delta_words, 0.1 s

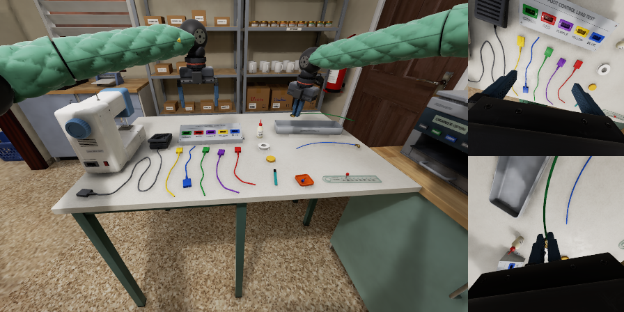R 273 286 783, -6 99 11, 69 12 -71, 8. L -126 211 683, 0 100 0, 99 0 16, 110. Camera 1256, 0 55 84, 100 0 0

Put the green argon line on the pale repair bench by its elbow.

R right 1 down 2 near 50 tipaway 0 close 8 L right 0 tipaway 0
